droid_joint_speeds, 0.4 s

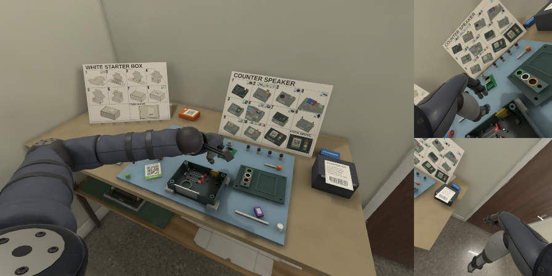R joints -11 130 22 115 104 -51 44, 499 -305 312, 0 0 -100, 100 0 0, 96, tips 15 -12 123, 21 106 124, 4 106 125, -13 107 122, -28 104 102. L joints 57 65 -64 117 33 -66 61, 565 301 90, 20 6 -98, -98 -6 -20, 19, tips 14 -30 124, 23 -64 125, 6 -64 126, -10 -41 61, -22 -40 54. Torso joints 635. Base. Head 33 37. Camera 122 47 560, 67 43 -60, 54 -84 0

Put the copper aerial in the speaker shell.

[0.01, 0.00, 0.00, 0.00, 0.01, -0.01, -0.01, 0.00, 0.000, 0.000, 0.000, 0.000, 0.000, 0.000, 0.000, 0.000, 0.000, 0.000, 0.000, 0.000, 0.000, 0.000, 0.000, 0.35, -0.29, -0.02, -0.97, 0.59, 0.16, -0.66, 0.80, 0.000, 0.000, 0.000, 0.001, 0.000, 0.000, 0.000, 0.000, 0.000, 0.000, -0.001, 0.002, 0.001, 0.002, 0.006, -0.004, 0.000, 0.000, 0.000, 0.00, 0.00]
